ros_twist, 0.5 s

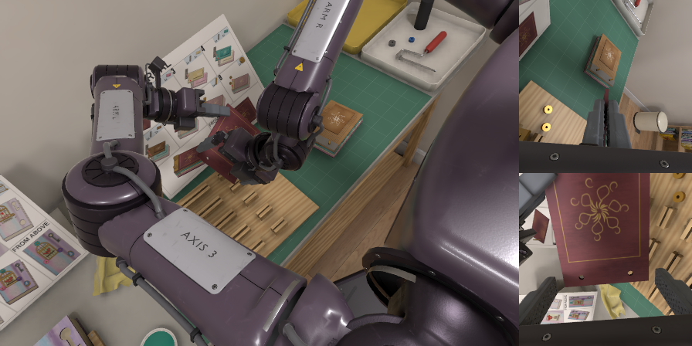R 488 41 221, 72 20 -67, -64 -19 -74, 110. L 572 -51 241, -37 -70 -61, -71 -21 67, 3. Base. Camera 118 250 831, 41 -33 -85, -77 -63 -13

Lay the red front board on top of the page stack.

right_twist: {linear: {x: 0.025, y: 0.007, z: -0.024}, angular: {x: 0.00, y: 0.00, z: 0.00}}
right_gripper: {position: 0.110}
left_twist: {linear: {x: 0.000, y: 0.000, z: 0.000}, angular: {x: 0.00, y: 0.00, z: 0.00}}
left_gripper: {position: 0.000}
cmd_vel: {linear: {x: 0.000, y: 0.000}, angular: {z: 0.000}}
